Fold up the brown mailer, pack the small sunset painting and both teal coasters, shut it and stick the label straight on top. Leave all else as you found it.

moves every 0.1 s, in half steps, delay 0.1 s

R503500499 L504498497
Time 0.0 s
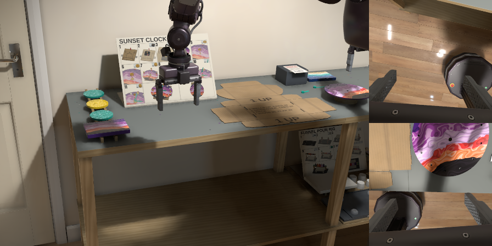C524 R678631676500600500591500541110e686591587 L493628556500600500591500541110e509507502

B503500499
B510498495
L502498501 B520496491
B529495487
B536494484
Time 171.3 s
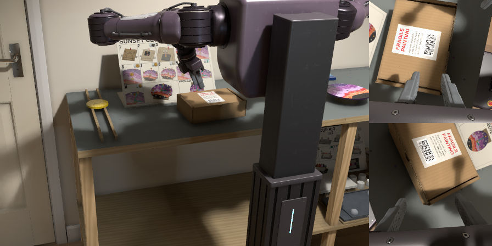C524 R560643652456585528498468595086e660557631 L510639642532591527549508413042e437571573

R549436544474506492500 L416456466503482506540
R545440539476506493500 L421458469503482506540
R527462522484504496500 L451476481503488504532
R508488507 L485492494
hold
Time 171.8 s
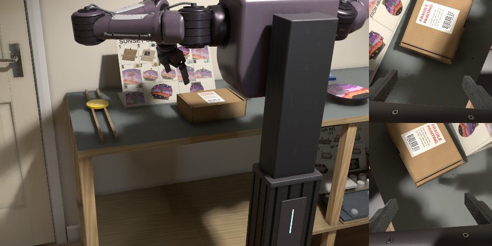C524 R570629661461591512501487599110e665551625 L491629635524591534560513421110e430566554

hold
hold
hold
hold
R499500497 L502498497
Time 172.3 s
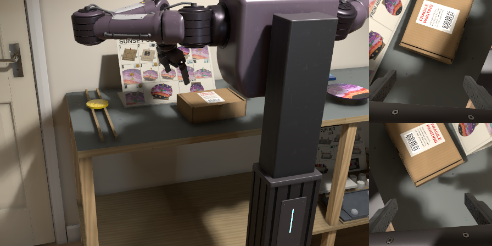C524 R570629661461591512501487599110e665551625 L491629635524591533560513421110e430566554

hold
hold
hold
hold
hold
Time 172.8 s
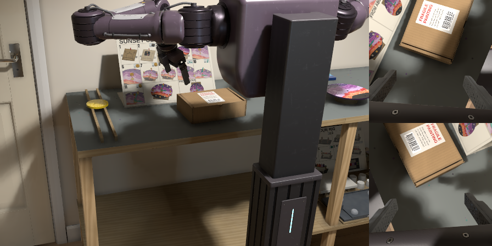C524 R570630661461591512501487599110e665551625 L492629635524591533560513421110e430566554

hold
hold
hold
hold
hold
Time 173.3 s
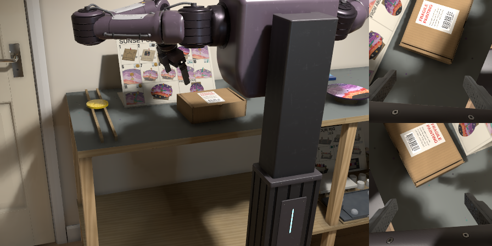C524 R570630661461591512501487599110e665551625 L492629635524591533560513421110e430566554

done
